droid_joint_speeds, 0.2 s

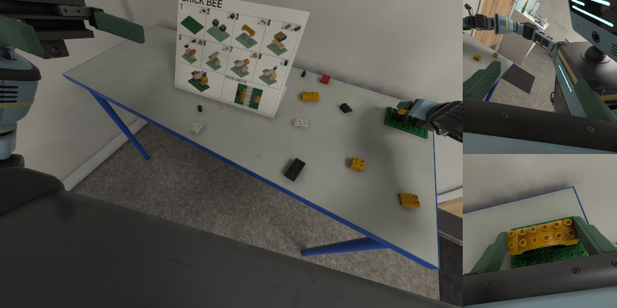R joints 115 49 -100 68 -144 36 71, 771 -463 55, 80 -23 -55, -27 -96 0, 94. L joints 68 52 2 118 -36 78 -18, 377 223 361, -16 -98 -7, -94 13 33, 110. Torso joints 314. Base. Camera 210 18 450, 52 14 -84, 26 -97 0

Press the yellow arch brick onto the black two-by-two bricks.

[0.00, 0.00, 0.00, -0.02, 0.06, -0.03, -0.03, 0.23, 0.00, 0.00, 0.00, 0.00, 0.00, 0.00, 0.00, 0.00, 0.000, 0.000, 0.000, 0.00]
